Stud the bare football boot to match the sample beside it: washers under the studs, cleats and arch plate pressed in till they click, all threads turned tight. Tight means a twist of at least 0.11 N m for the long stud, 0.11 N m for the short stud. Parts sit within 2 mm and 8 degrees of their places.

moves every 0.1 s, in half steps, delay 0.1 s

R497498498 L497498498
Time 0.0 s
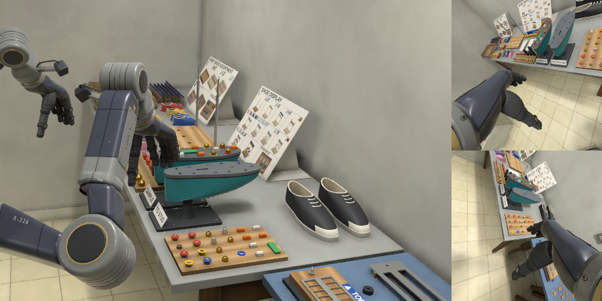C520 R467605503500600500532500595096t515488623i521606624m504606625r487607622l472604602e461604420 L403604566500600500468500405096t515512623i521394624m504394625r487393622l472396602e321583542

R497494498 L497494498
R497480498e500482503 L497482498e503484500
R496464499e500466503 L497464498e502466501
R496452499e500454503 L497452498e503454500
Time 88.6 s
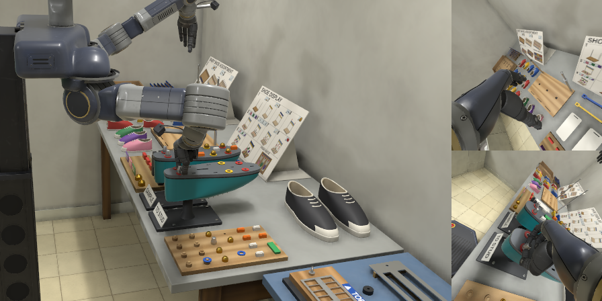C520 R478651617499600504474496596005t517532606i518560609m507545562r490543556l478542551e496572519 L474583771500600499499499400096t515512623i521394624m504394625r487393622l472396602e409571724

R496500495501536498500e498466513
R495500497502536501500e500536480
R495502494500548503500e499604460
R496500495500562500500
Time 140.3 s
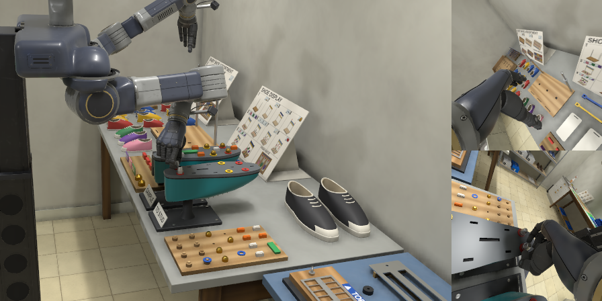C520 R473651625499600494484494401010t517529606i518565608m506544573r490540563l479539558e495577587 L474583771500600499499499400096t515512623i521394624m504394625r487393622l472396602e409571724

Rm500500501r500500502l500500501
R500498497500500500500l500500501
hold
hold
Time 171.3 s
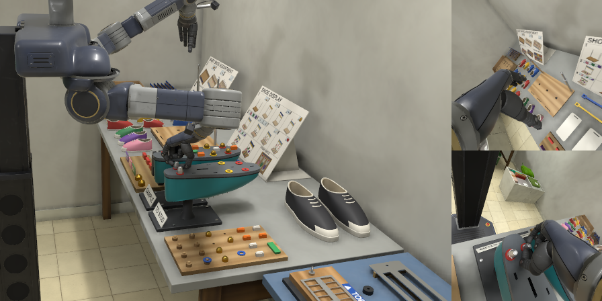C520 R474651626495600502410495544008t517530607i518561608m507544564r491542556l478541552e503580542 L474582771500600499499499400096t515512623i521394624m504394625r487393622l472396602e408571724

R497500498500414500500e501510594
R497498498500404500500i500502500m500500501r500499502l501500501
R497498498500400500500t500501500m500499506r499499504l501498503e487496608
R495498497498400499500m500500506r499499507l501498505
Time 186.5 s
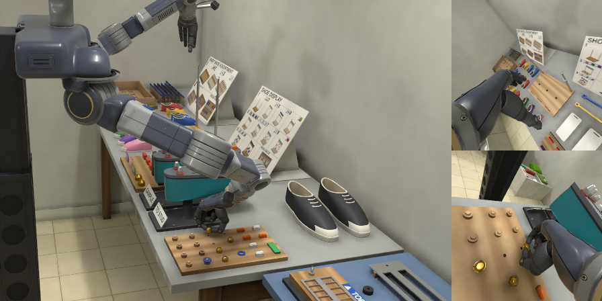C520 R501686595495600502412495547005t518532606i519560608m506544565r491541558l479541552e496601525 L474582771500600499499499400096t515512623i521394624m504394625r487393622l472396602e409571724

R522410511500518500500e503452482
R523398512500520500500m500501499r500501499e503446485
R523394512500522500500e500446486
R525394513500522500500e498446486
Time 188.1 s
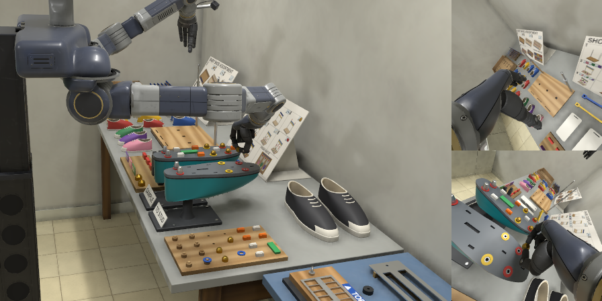C520 R521642644496600504455495589005t518532606i519560608m506546562r490542556l478541551e504579552 L474583771500600499499499400096t515512623i521394624m504394625r487393622l472396602e409571724

R500506497
hold
hold
R497500498
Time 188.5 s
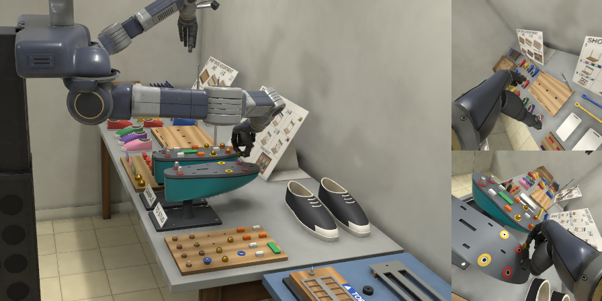C520 R522645645497600504456495589005t518532606i519560608m506546562r490542556l478541551e504581553 L474582771500600499499499400096t515512623i521394624m504394625r487393622l472396602e409571724

hold
hold
Rt502508495r500501499
hold
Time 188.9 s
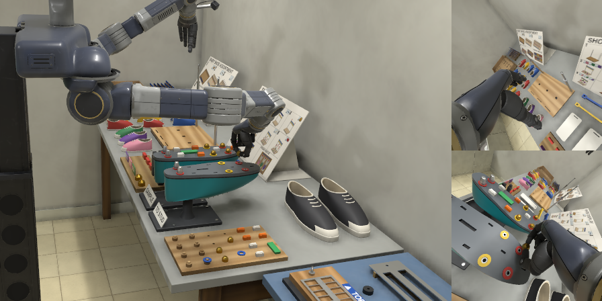C520 R522645645497600504456495589005t518532606i519560608m506546562r490542556l478541551e504581553 L474583771500600499499499400096t515512623i521394624m504394625r487393622l472396602e409571724

R498500496
R498512496498500499500
R500526497e501506513
R500524497498496499500e500508517
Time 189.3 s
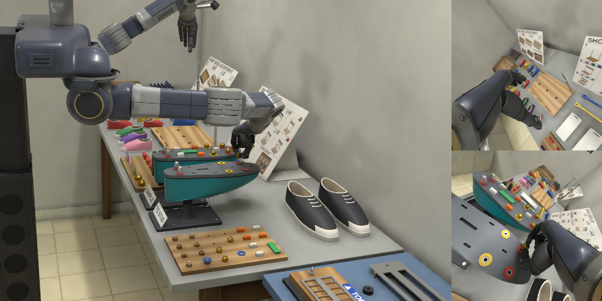C520 R522648644497600503456496589005t519532606i519560608m506546562r490543556l478541551e504582553 L474583771500600499499499400096t515512623i521394624m504394625r487393622l472396602e409571724

R500510497498492499500
R500502497500482500500
R497500498500472500500
R497502498500468500500
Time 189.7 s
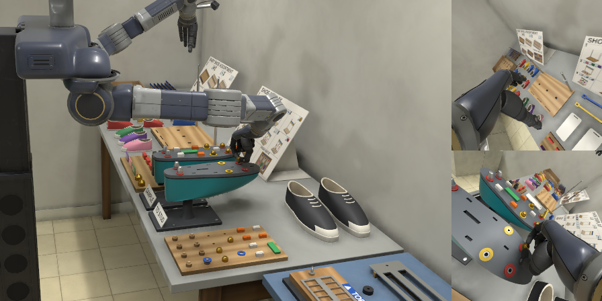C520 R522650645497600503447496585005t519532606i519560608m506546562r490543556l478541551e504583556 L474582771500600499499499400096t515512623i521394624m504394625r487393622l472396602e409571724

R497502498500464500500
R497502498500462500500
R497500498500464500500
R497500498500470500500
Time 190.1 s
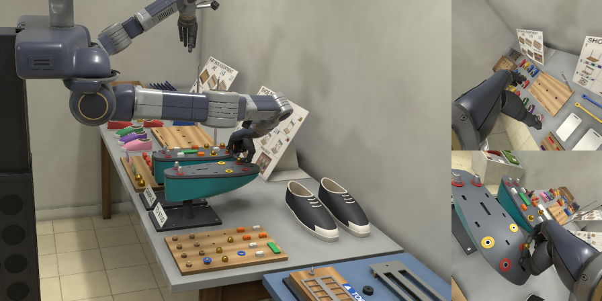C520 R522650645497600502426496567005t519532606i519560608m506546562r490543556l478541551e503587565 L474583771500600499499499400096t515512623i521394624m504394625r487393622l472396602e409571724

R497500498500476500500e486502551
R496502495500484500500
hold
R498502496498500499500
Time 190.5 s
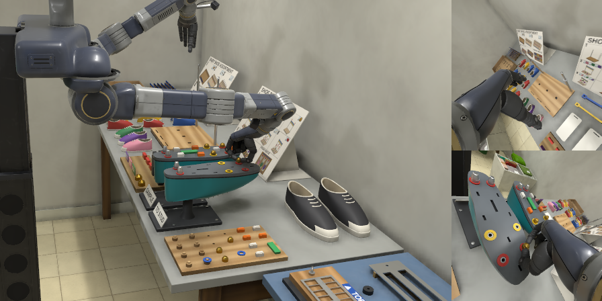C520 R522651645496600502417496555005t519532606i519560608m506546562r490543556l478541551e500587574 L474583771500600499499499400096t515512623i521394624m504394625r487393622l472396602e409571724

Rt499508496
hold
hold
hold
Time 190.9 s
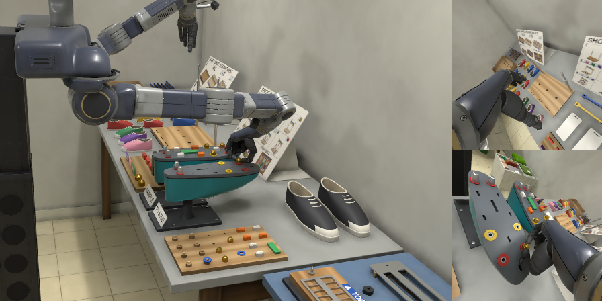C520 R522651645497600501417497555005t518533606i519560608m506546562r490543556l478541551e500587575 L474582771500600499499499400096t515512623i521394624m504394625r487393622l472396602e409571724

Re498512506
Re496526502
Re494532501
Re494530505
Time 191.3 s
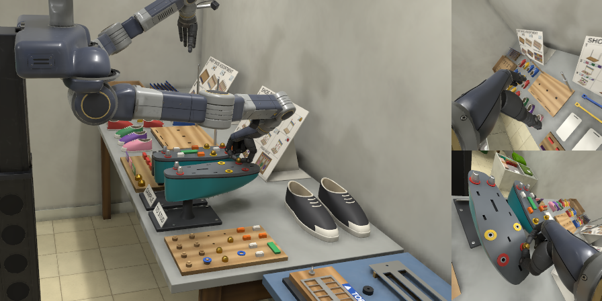C520 R522651645497600501417497555005t518533606i519560608m506546562r490543556l478541551e500590574 L474582771500600499499499400096t515512623i521394624m504394625r487393622l472396602e409571724

Re491532506
Re490532507
Re489530512
Re488526513
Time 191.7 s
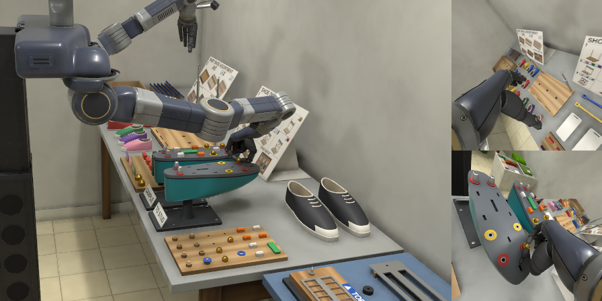C520 R522651645497600501417497555005t518533606i519560608m506546562r490543556l478541551e499596574 L474583771500600499499499400096t515512623i521394624m504394625r487393622l472396602e409571724

Re488524513
Re487524518
Re486522520
Re486518520
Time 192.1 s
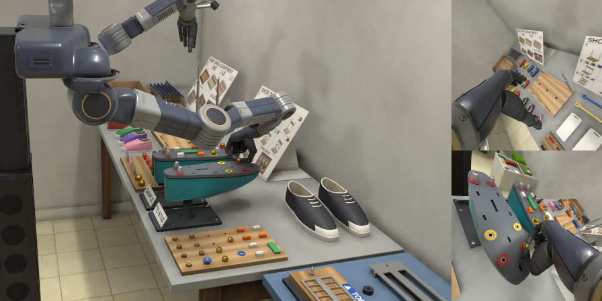C520 R522651645497600501417497555005t518533606i519560608m506546562r490543556l478541551e497602576 L474583771500600499499499400096t515512623i521394624m504394625r487393622l472396602e409571724

Re485518521
Re484518523
Re484514523
Re484510523
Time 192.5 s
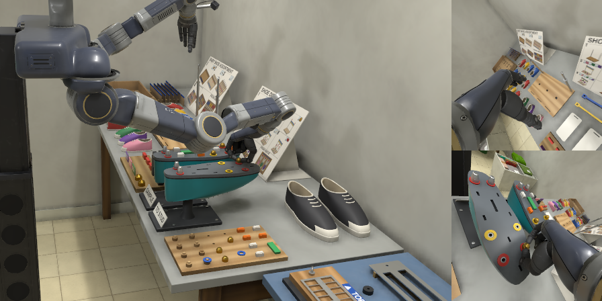C520 R522651645497600501417497556005t518533606i519560608m506546562r490543556l478541551e494607580 L474583771500600499499499400096t515512623i521394624m504394625r487393622l472396602e409571724

Re485506524
Re484506526
Re484504526
Re484502526
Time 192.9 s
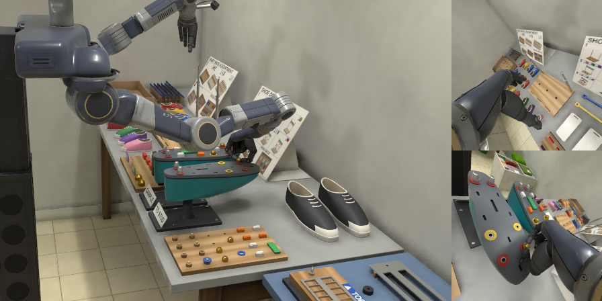C520 R522651645496600501417496556005t518533606i519560608m506546562r490543556l478541551e490610584 L474583771500600499499499400096t515512623i521394624m504394625r487393622l472396602e409571724

Re484500526
Re484498526
Re484496526
Re487492525
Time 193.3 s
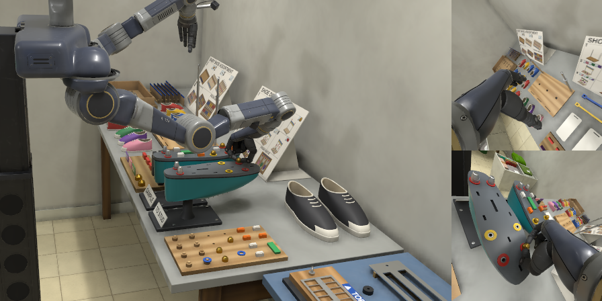C520 R522651645496600501417496555005t518533606i519560608m506546562r490543556l478541551e487611589 L474583771500600499499499400096t515512623i521394624m504394625r487393622l472396602e409571724

Re487490525
Re488490523
R498498496501512498500e480510518
R498498496503540500500
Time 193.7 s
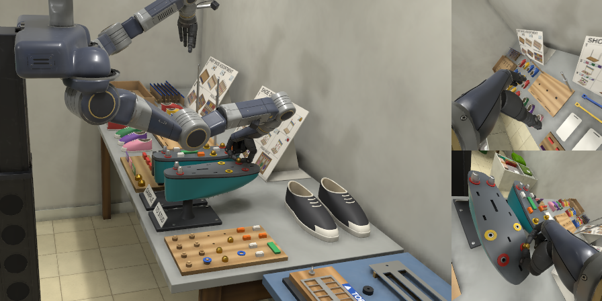C520 R522651645496600501417497556005t518533606i519560608m506546562r490543556l478541551e483610594 L474583771500600499499499400096t515512623i521394624m504394625r487393622l472396602e409571724

R498498496504568501500
R499498494503586500500
R498498496500598500500e423574504
R498498496500608500500
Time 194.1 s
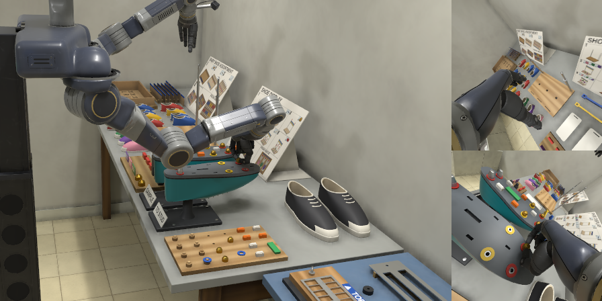C520 R522651644498600504457495590005t517533606i519560608m506546562r490543556l478541551e473624595 L474583771499600499499499400096t515512623i521394624m504394625r487393622l472396602e409571724

R498498496501614498500
R498498496501616498500e407552495
R498498496501616498500
R498498496501616498500
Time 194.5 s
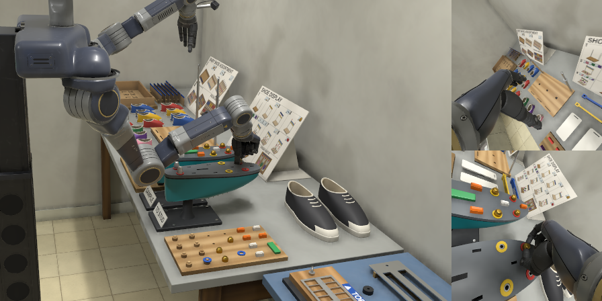C520 R522651643502600504540496592005t517533606i519560608m506546562r490543556l478541551e453638595 L474582771500600499499499400096t515512623i521394624m504394625r487393622l472396602e409571724

R498498496501616498500
R497498498501616498500e449496523
R497498498501618498500
R496498499500616500500
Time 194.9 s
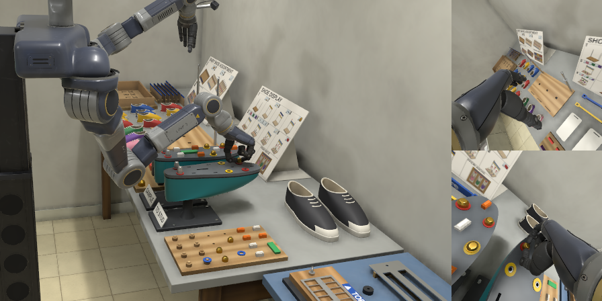C520 R522651643504600501596496529005t517533606i519560608m506546562r490543556l478541551e439641596 L474583771500600499499499400096t515512623i521394624m504394625r487393622l472396602e409571724

R497498500498616499500
R498498499498614499500
R498498499500608497500
R498498499500590497500t502507497
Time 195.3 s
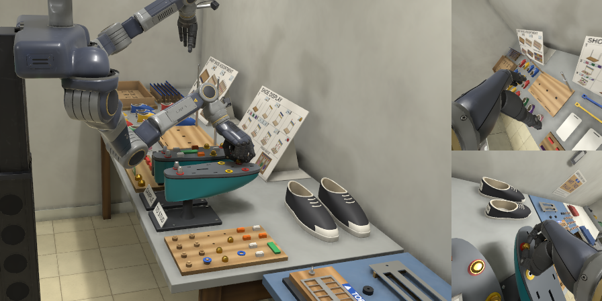C520 R521651643504600497584495446005t517533606i519560608m506546562r490543556l478541551e440631608 L474582771500600499499499400096t515512623i521394624m504394625r487393622l472396602e409571724

R501496498500566500500
R501496498500534500500
R502496497500510500500
hold
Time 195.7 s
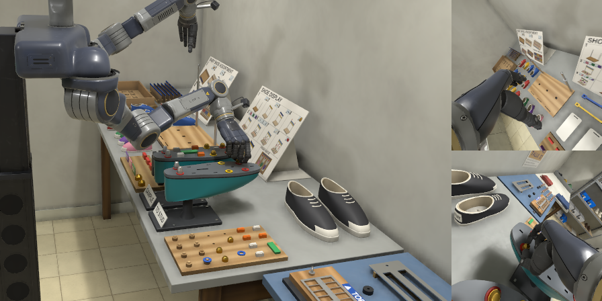C520 R521651643504600495557494418005t517532606i519560608m506546562r490543556l478541551e447619614 L474583771500600499499499400096t515512623i521394624m504394625r487393622l472396602e409571724

hold
R501498498502494501500t502506497i501493496
R501498498502484501500t500502499i500498499
R502498497502462501500t500499500i500501500
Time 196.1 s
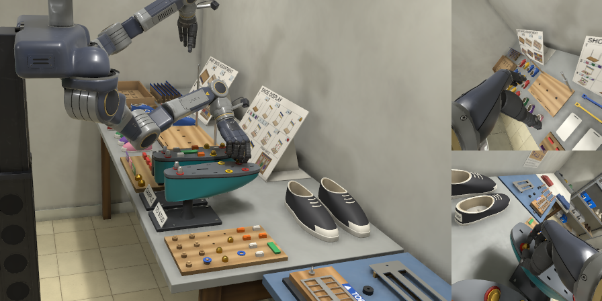C520 R521651643503600495559494419005t517532607i518560608m506546562r490543556l478541551e447619614 L474582771500600499499499400096t515512623i521394624m504394625r487393622l472396602e409571724

R502498497502438501500t500497500i500502500e461550475
R502500497500414500500t500496501i500503500
R501500496500396500500i500503500
R501498496501388498500t499498500
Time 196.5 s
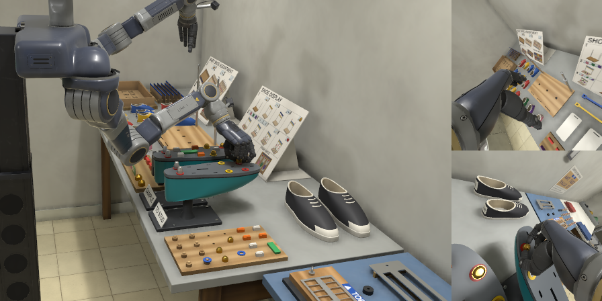C520 R521651643504600497591495459010t518529607i518563608m506546562r490543556l478541551e440629609 L474583771500600499499499400096t515512623i521394624m504394625r487393622l472396602e409571724

R501498498503386500500t500500499i500502500m500499504r500499502l500499502
R503498500500384500500t500501499m500498507r500498506l501498505
R502498501500384500500i499501500m500498507r500499505l500499504
R502498501503386500500m500499507r500499503
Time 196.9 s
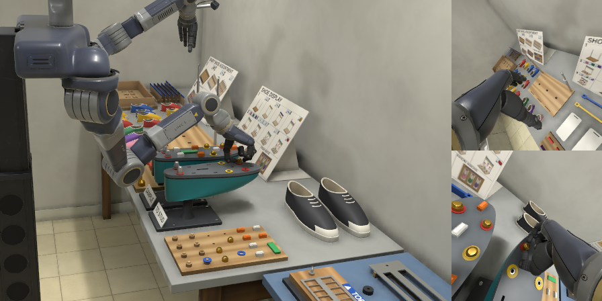C520 R522651643505600501591496542011t517529607i518565608m506544567r490541560l479540554e438640597 L474582771500600499499499400096t515512623i521394624m504394625r487393622l472396602e409571724

R500498500504384501500m500500505r500498503l500500502e561486497
R499498502502384501500r500498504
R499498502502384501500
R499498502502384501500m500500501l500500502
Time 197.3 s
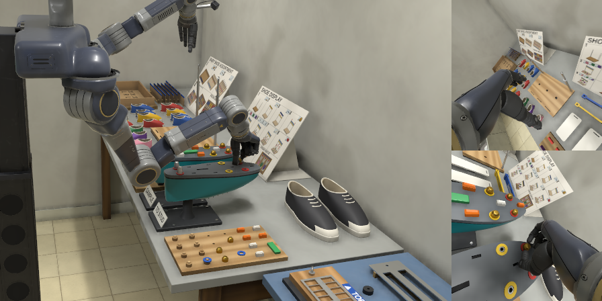C520 R522651644503600504528496596011t517529606i517565608m506543573r490539564l478540557e451639595 L474582771500600499499499400096t515512623i521394624m504394625r487393622l472396602e409571724

R497496500502386504500r500501501
R497494498500392503500r500501501e593422505
R497494498502400501500l501500501
R497496498502414501500r500500501
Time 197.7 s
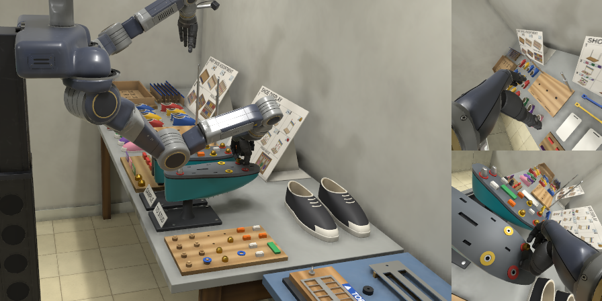C520 R522651645498600504448496585011t517529606i517565608m506543574r490540565l478540558e470626596 L474583771500600499499499400096t515512623i521394624m504394625r487393622l472396602e409571724

R498498496502430501500
R496498495500456500500
hold
R496498495500498500500
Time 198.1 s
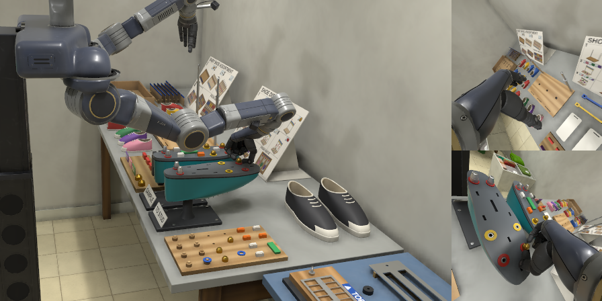C520 R521651644496600502417495555011t517529606i517565608m506543574r490540566l479540559e482611595 L474583771500600499499499400096t515512623i521394624m504394625r487393622l472396602e409571724

hold
Rt500502500i500498500
Rt500505500i501495500
R498498499i501494500
R498498499500504500500i501494500
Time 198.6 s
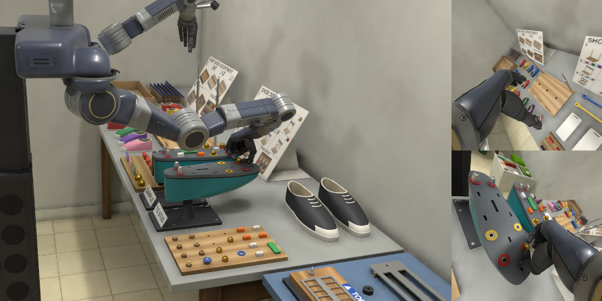C520 R521651644496600503417495555006t517532607i518562608m506543574r490540566l479540559e482611595 L474583771500600499499499400096t515512623i521394624m504394625r487393622l472396602e409571724

R497498498500506500500t500498499i500499499
R497500498501510498500t501502498i501496497m500500499r500500498l500500499
R498500496500516500500t501507496i501493495m500500497r500500497l500500497
R501498496500534500500t501509496i501492496
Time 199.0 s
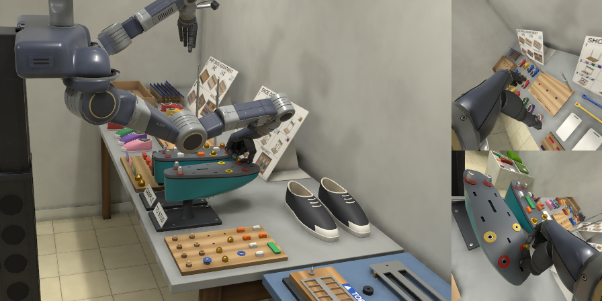C520 R521651645496600503420495560006t518531606i518560608m506543573r490540565l479540559e481612596 L474583771500600499499499400096t515512623i521394624m504394625r487393622l472396602e409571724

R500498497500554500500t501509496i502491496m500500497r500500497
R498498496501576498500i502491496m500500497r500500497l501501498
R498500496500594500500m500500497l501501498e425570505
R498500496500604500500t501509496m500500497r500500497l500501498
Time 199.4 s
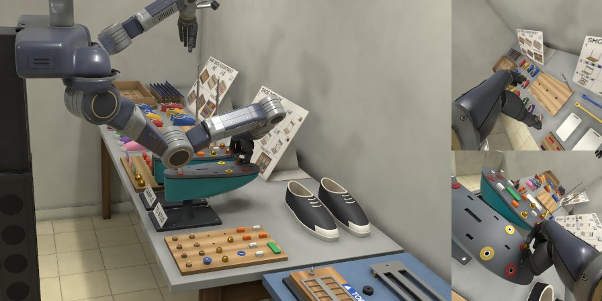C520 R522651644498600505456495590004t517532606i519560608m506543569r490540562l479540555e473624595 L474582771499600499499499400096t515512623i521394624m504394625r487393622l472396602e409571724

R498500496500610500500m500500497r500500497l500500498
R498500496500612500500
R498502496500614500500m500500497r500501498l500501498e414542497
R498502496500614500500
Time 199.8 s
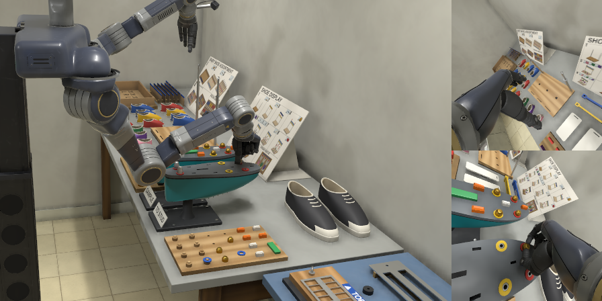C520 R522651644502600505536495593004t517533606i519560608m506543566r491540559l479540553e454637595 L474582771500600499499499400096t515512623i521394624m504394625r487393622l472396602e409571724

R498502496500614500500
R497502498498612499500m500501498r499501499l500500499
R497502498498612499500
R497502498498614499500
